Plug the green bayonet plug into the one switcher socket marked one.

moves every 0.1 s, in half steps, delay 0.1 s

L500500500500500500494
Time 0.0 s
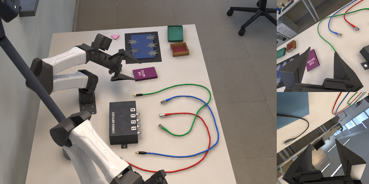C540 R508805478570544556464454581075 L483806641583556503463558427075

L507504481513516505500
L518508454532540512494
L529512429550562517500
L534512420559572517494
L536514417560578516500
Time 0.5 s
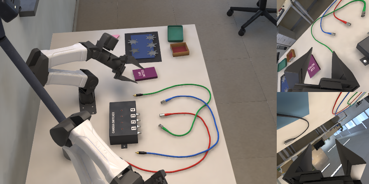C540 R508805478570544556464454581075 L486808631577563492440568457057

L536516417561580513494
L537518419561582512500
L536520421560582510494
L534522422559584508500
L532520426557586504495
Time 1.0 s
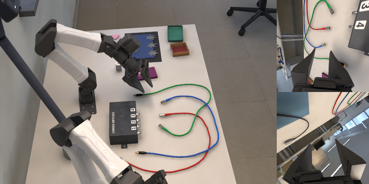C540 R508805478570544556464454581075 L494812614562576480430565530045

L531518428554588503500
L532520430554588502494
L530520431553588500500
L526522433553588500494
L525522435550588499500
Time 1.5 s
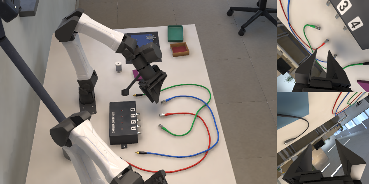C540 R508805478570544556464454581075 L501816599548585477471540587028

L525522440547588498497
L524522443545586497500
L523522445545586497500
L523520450544586495500
L523520454541584494500
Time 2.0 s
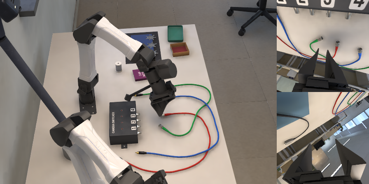C540 R508805478570544556464454581075 L506820587536591480533508594025

L519518460540578495500
L515516466535572495500
L509510476527556496500
L505506487
L502502495506514499500
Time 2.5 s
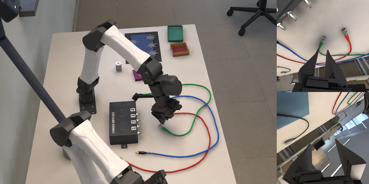C540 R508805478570544556464454581075 L509823581531594485571488569025

hold
hold
L498516496504504500494
L496530495507506501500
L497540495510508502500
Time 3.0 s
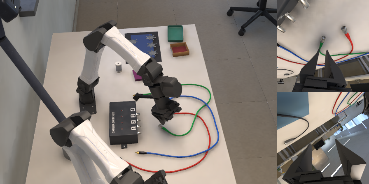C540 R508805478570544556464454581075 L509825580531594486574486566019

L498542496510508502500
L501538497508508503500
L502530499508506503500
L502520499505504502500
hold
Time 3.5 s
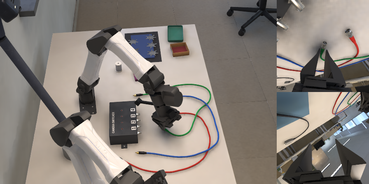C540 R508805478570544556464454581075 L509831579528595490577484562019

L504504498
L504502498502502499481
hold
hold
hold
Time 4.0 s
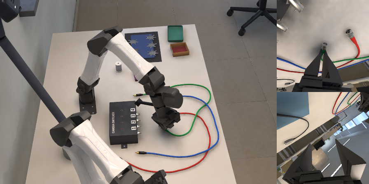C540 R508805478570544556464454581075 L509832579528595490578484561008

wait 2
L500494496491488504500
L498486492482478508500
L494480487475470512500
L494476487472466511500
L494474487470464512500
L494476487470464512500
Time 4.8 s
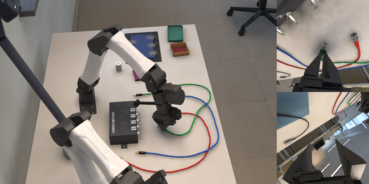C540 R508805478570544556464454581075 L508829577524595481566498575008

L493482490470466512500
L491488491470466512500
L489492492471466513500
L491494491471466513500
L491496491473466513500
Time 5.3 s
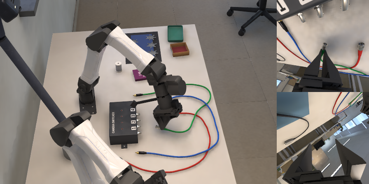C540 R508805478570544556464454581075 L506827575522592468547519586008

L490496493472464511500
L489498494473464513500
L489498494473466513500
L488500492473468513500
L486502493473468513500
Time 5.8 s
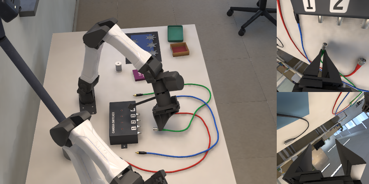C540 R508805478570544556464454581075 L504826573523586455522541589008

L481502493475468512500
L481502493476470511500
L480502496484478508500
L482502499
L486500502
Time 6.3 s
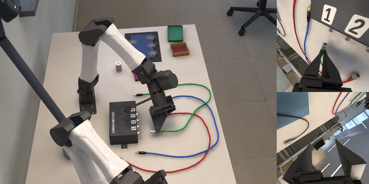C540 R508805478570544556464454581075 L500827571528579445499557582008

hold
hold
hold
hold
hold
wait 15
